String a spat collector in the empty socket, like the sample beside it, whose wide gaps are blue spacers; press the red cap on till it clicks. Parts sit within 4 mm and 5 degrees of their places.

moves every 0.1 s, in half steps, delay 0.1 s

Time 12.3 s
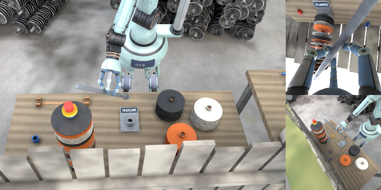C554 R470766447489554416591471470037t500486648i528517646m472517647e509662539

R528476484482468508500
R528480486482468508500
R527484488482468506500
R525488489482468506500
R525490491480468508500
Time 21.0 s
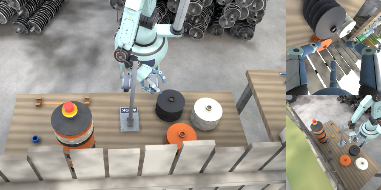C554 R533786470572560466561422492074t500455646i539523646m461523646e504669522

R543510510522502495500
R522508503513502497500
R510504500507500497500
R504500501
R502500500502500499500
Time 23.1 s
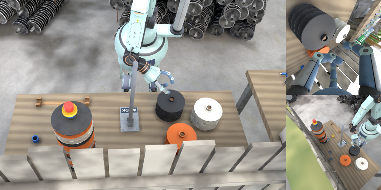C554 R543788472574562474558421478047t500519616i533519647m467519647e508670520

R505518497t500506490
R508536494t500502495
R510544494498500501500t500500497
R512546494t500500497
R512546494t500500497
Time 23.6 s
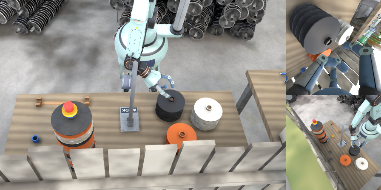C554 R544796471574562474558421479053t500527602i533519647m467519647e507674513

R510546492t500500496
R510542494
R509538496498502500500t500500499
R505522497
Rt500500501
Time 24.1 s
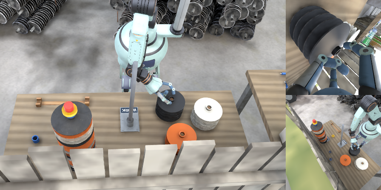C554 R547808469574561473558421479053t500527598i533519647m467519647e507683502

Rt500500501
Rt500500502
Ri491495500m509495500
Rt500501502i494497502m506497502
Rt500501502i494497502m506497502
Ri493496501m507496501
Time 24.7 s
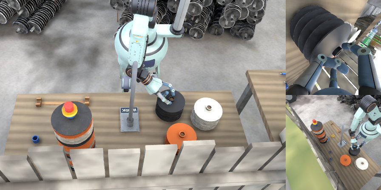C554 R547808469574561473558421480045t500528601i528516647m473516647e507684501

Rt500500501i491495500m509495500
Ri491494499m509494499
Ri490494498m510494498
Ri489494497m511494497
Ri489495497
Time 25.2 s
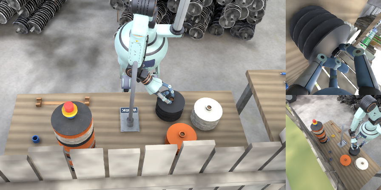C554 R547808469574561473558421480036t500528602i522512649m479511649e507684501

hold
Ri489496497
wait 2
R500476500
R500446500
R499420496
R496406493502502500500
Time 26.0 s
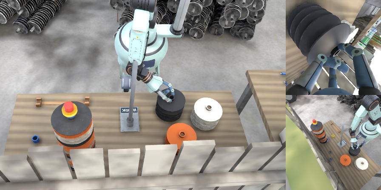C554 R547802469574561473558421480034t500528603i522510650m479508649e508679507

R493402488
R491400484500502500500
R490398479
R491400477
R489400475500502498500
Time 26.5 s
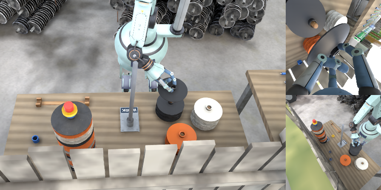C554 R545775465573562471558422478034t500528602i522509650m479508649e512665531

R487402474
R487400474500504498500
R486400472
R484402472500504500500
R480404471500506500500
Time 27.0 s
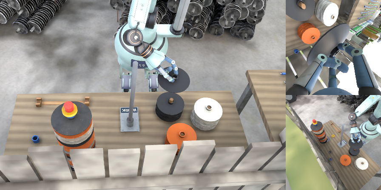C554 R541747458572562470557421476034t500528602i522509650m479507649e515660547

R478404472500506500500
R474406471500508500500
R466408471500510498500
R459410472499512498500
R447416473498514500500
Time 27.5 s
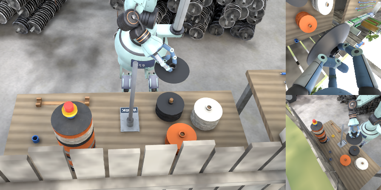C554 R534721450570562465555422472033t500528602i522509650m479507649e516659552

R436426477500516500500
R420448483500520500500
R408468491500522500500
R403492502500522500500
R407512509500520500500
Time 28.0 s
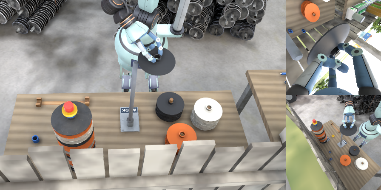C554 R514703445563562453550422463034t500528602i522509650m479507649e516659551

R428518510500516500500
R453516508500512500500
R474512504500508500500
R487506503
R496502501
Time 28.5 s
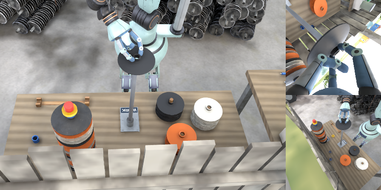C554 R497706447556562445544422456034t500528602i522509650m479507649e516659549

hold
hold
R500500500
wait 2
R501512502
R501526502
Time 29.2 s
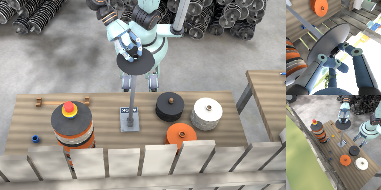C554 R496707447556562445544422456034t500528602i522509650m479507649e515659549

R501532502
R500534500
R496552499
R493572496
R493586496500502500500
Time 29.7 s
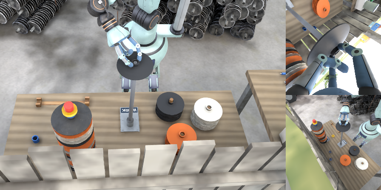C554 R496717448556562445544422456034t500528602i522509650m479507649e515659548

R497592497
R498598500
R498604500
R500606500
R500606500
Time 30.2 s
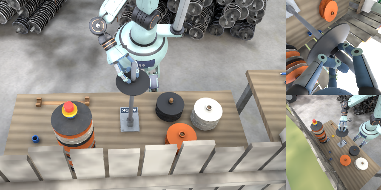C554 R495743447556562445544421456033t500528602i522509650m479507649e508662540

R500608502500500502500
R500608502
R500606500
R500606500
R500606500
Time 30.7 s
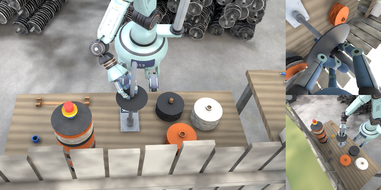C554 R495773447556562445544422457034t500528602i522509650m479507649e498669525

R500606500500502500500
R498606500
R498606501
R500600500
R500590500
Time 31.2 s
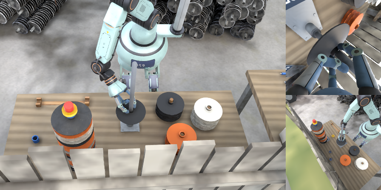C554 R495802447556562445544421456034t500528602i522509650m479507649e486685506

R500566500
R500540502
R500518502
hold
hold
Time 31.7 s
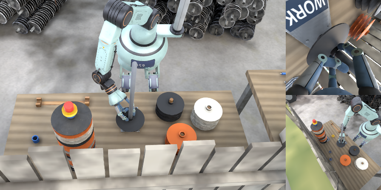C554 R495818447556562445544421456033t500528603i522509650m479507649e480697498

hold
Ri509505500m492505500
Ri508504500m493504499
Ri507504499
Ri507505499m493505499
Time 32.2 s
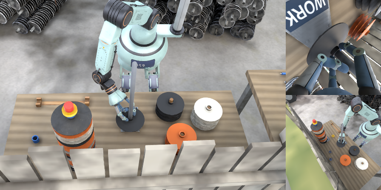C554 R495818447556562445544421456040t500528602i526512649m475510649e481697498

Ri505505498m494507499
hold
Ri501503499m498504499
hold
Ri500501499
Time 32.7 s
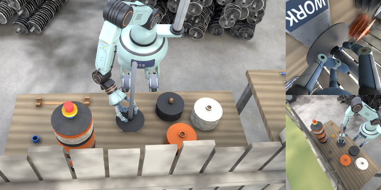C554 R495818447556562445544421456052t500528602i533518647m468518647e481696498

hold
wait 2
R484490517
R467480535
R472476549
R493478556500498500500
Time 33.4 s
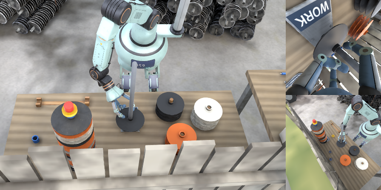C554 R491815452556562445544421456053t500528602i533519646m468518647e479694501

R527480562
R557480563500496500500
R578478551500488500500
R590478535500482500500
R598480519500474500500
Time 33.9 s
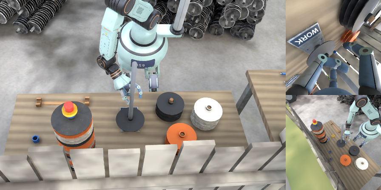C554 R504809468559562448547422459053t500528602i533519646m468518647e482686507

R601484507500468500500
R602494503500466498500
R601502505500468498500
R593506505500474500500
R583510505498478500500
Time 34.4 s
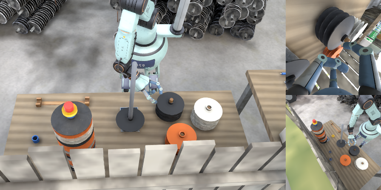C554 R532807470571562467556422474053t500528602i533519646m468518647e497683504

R562516500499486498500
R540520495500494498500
R528520492
R522518493
R515514495
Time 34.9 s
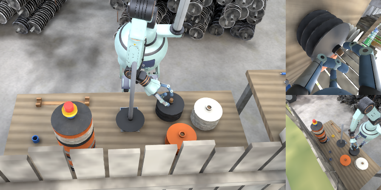C554 R546812470574562473558421479053t500528602i533519646m468518647e505687498

R507508497
R502502499
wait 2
Ri491495500m509495500
Ri494497502m506497502
Ri494497502m506497502
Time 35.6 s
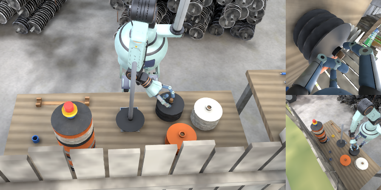C554 R547813469574561473558421479050t500528602i531518647m469517647e507689497

Ri493496501m508496501
Ri491495500m509495499
Ri491495499m510494498
Ri490494498m511494497
Ri489494497
